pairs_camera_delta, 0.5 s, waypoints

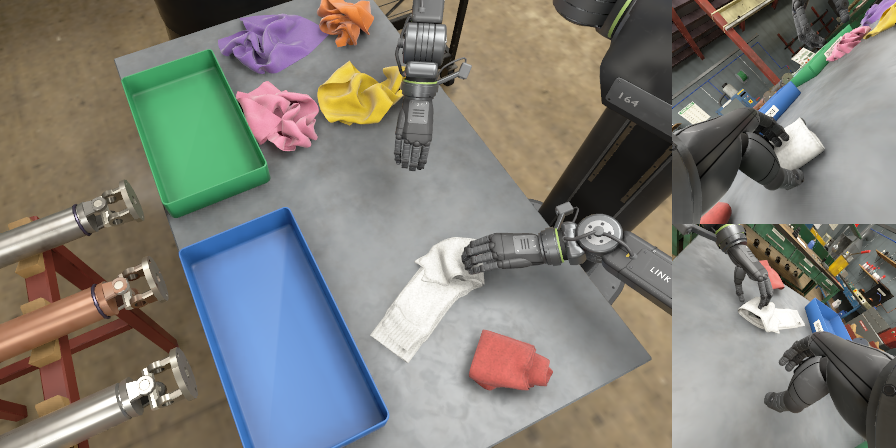R 157 -135 930, 4 48 88, -12 87 -47, 40, tips 13 13 104, 17 66 105, 4 66 106, -10 66 102, -23 68 92. L 268 65 902, -42 42 81, 91 23 36, 42, tips 12 -12 104, 18 -66 105, 3 -67 105, -10 -67 102, -23 -68 92. Base. Camera 1679, -3 -48 -88

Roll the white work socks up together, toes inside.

R: position x=+0 y=+0 z=+0 | L: position x=-1 y=+1 z=+2 rotation rx=+0.0 ry=-0.3 rz=+0.2 grip=-11 thumb thumb_x=+0 thumb_y=-6 thumb_z=+0 index index_x=+0 index_y=+5 index_z=+0 middle middle_x=+0 middle_y=+5 middle_z=+0 ring ring_x=+0 ring_y=+5 ring_z=+0 little little_x=+0 little_y=+6 little_z=+0
